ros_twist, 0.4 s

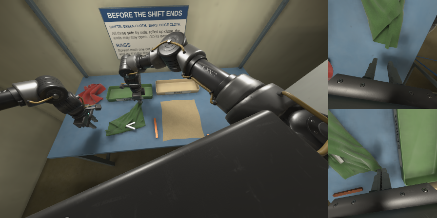R 593 -53 67, 0 0 -100, 96 -30 0, 2. L 518 237 92, 0 0 -100, -95 30 0, 30. Base. Head -23 57. Camera 114 -27 670, 50 -21 -84, -39 -92 0

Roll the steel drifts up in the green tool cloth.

right_twist: {linear: {x: 0.004, y: -0.011, z: -0.011}, angular: {x: 0.00, y: 0.00, z: 0.00}}
right_gripper: {position: 0.000}
left_twist: {linear: {x: 0.001, y: -0.057, z: -0.003}, angular: {x: 0.00, y: 0.00, z: 0.42}}
left_gripper: {position: 0.038}
cmd_vel: {linear: {x: 0.000, y: 0.000}, angular: {z: 0.000}}
head: {pan: 0.00, tilt: 0.00}
